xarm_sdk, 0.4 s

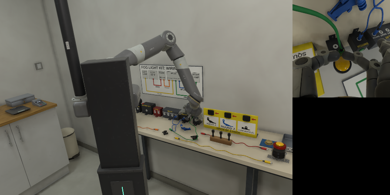R 429 -441 87, 67 -3 -74, 49 77 41, 4, tips 0 -16 158, 30 95 176, 0 12 162, -30 94 176. Base. Camera -985 -242 733, 95 9 -31, 6 -99 -10
arm.set_servo_cartesian([428.5, -440.6, 87.2, 151.4, 32.0, 131.2])
arm.set_gripper_position(22)
arm.move_thumb(0.0, -15.5, 158.1)
arm.move_index(30.3, 94.9, 175.9)
arm.move_middle(0.0, 11.7, 161.6)
arm.move_ring(-30.3, 94.5, 176.4)
base.move(0.0, 0.0, 0.0)

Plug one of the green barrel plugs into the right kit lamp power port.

arm.set_servo_cartesian([433.4, -442.9, 44.2, 151.4, 32.0, 129.7])
arm.set_gripper_position(0)
arm.move_thumb(0.0, 1.4, 146.9)
arm.move_index(30.3, 95.0, 175.8)
arm.move_middle(0.0, -15.3, 141.6)
arm.move_ring(-30.3, 94.4, 176.5)
